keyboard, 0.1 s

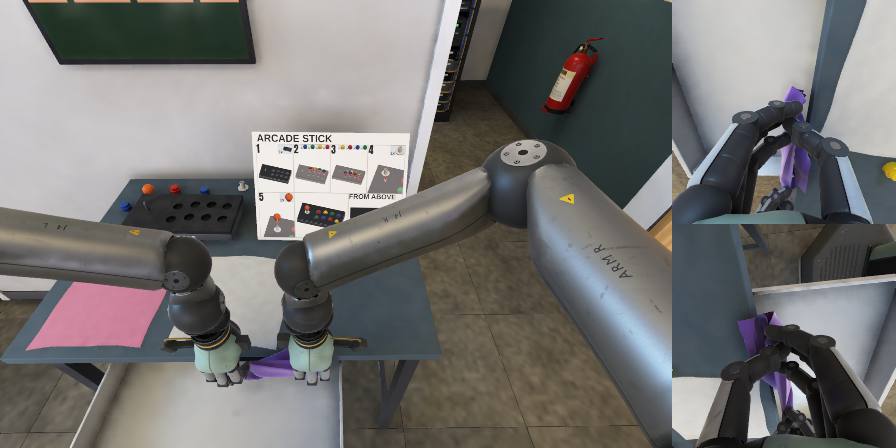R -43 650 245, 0 100 0, -1 0 -100, 0, tips 0 -1 141, 23 -10 140, 0 8 148, -23 -11 141. L -203 650 242, 0 100 -1, 1 1 100, 0, tips 0 7 144, 23 10 140, 0 -9 149, -23 4 144. Base. Head 0 45. Camera 1495, 0 71 70, 100 0 0

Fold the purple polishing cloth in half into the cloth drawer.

R> f4 s5 L> f5 s5
